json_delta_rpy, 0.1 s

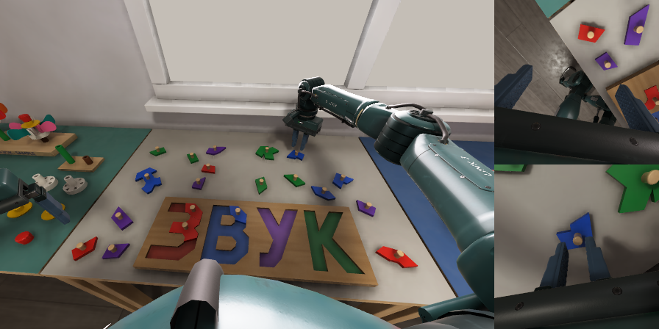R 628 -309 58, 0 0 -100, 77 64 0, 24. L 337 347 169, 0 0 -100, 48 -88 0, 110. Base. Camera 111 -15 490, 71 -14 -69, -19 -98 0

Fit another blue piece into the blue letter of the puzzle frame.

{"right": {"position": {"x": 0.5, "y": 0.0, "z": -1.7}}}
